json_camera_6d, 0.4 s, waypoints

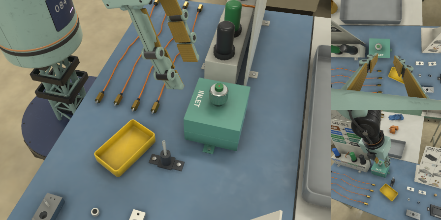R 27 -86 637, 36 66 66, -42 75 -52, 64. Camera 646, -7 -64 -76
{"arm": {"position": [0.027, -0.086, 0.637], "rotation": [0.833, 0.087, -0.546, -0.416, 0.749, -0.516], "gripper": 0.064}}

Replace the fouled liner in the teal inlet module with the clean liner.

{"arm": {"position": [0.094, -0.085, 0.661], "rotation": [0.868, 0.332, -0.368, -0.489, 0.693, -0.529], "gripper": 0.064}}
